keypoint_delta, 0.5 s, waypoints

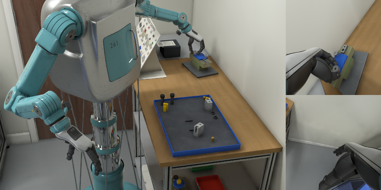R -195 795 892, 0 100 0, 86 0 -51, 96, tips 15 -12 123, 21 106 124, 4 106 125. L 304 928 2019, -1 100 1, -99 -1 10, 21, tips 15 -29 124, 24 -65 125, 6 -65 125. Base. Camera 1888, 0 52 85, 100 1 0

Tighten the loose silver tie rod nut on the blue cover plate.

R500500500 L500500498500500473500500524t501502500i500497500m500498500 B500500500
